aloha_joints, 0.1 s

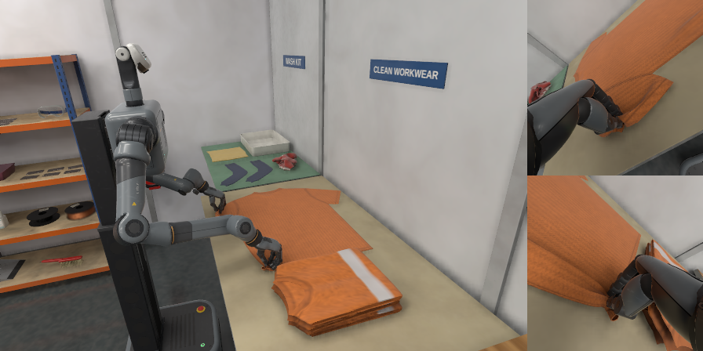R joints -13 38 -20 104 15 -43 26, 468 -321 16, 1 -1 -100, 100 6 1, 0, tips 16 30 122, 23 43 122, 6 44 123, -13 47 121. L joints -38 22 -36 119 -30 -47 49, 313 165 18, 0 -2 -100, -100 -6 0, 0, tips 15 -39 124, 24 -52 125, 6 -52 125, -13 -48 121. Torso joints 781. Base. Camera 269 -1311 791, 18 91 -38, 97 -21 -6
[-0.661, 0.388, -0.621, 2.076, -0.524, -0.815, 0.850, 0.00, 0.015, -0.039, 0.124, 0.024, -0.052, 0.125, 0.006, -0.052, 0.125, -0.013, -0.048, 0.121, -0.229, 0.664, -0.352, 1.816, 0.256, -0.748, 0.447, 0.00, 0.016, 0.030, 0.122, 0.023, 0.043, 0.122, 0.006, 0.044, 0.123, -0.013, 0.047, 0.121, 0.781, 0.000, 0.000, 0.000]

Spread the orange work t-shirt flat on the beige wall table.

[-0.656, 0.396, -0.621, 2.104, -0.503, -0.845, 0.832, 0.00, 0.023, -0.081, 0.101, 0.022, -0.028, 0.113, 0.006, -0.039, 0.118, -0.012, -0.048, 0.121, -0.226, 0.663, -0.351, 1.815, 0.255, -0.745, 0.447, 0.00, 0.021, 0.067, 0.105, 0.022, 0.026, 0.112, 0.006, 0.037, 0.118, -0.012, 0.048, 0.120, 0.781, 0.000, 0.000, 0.000]
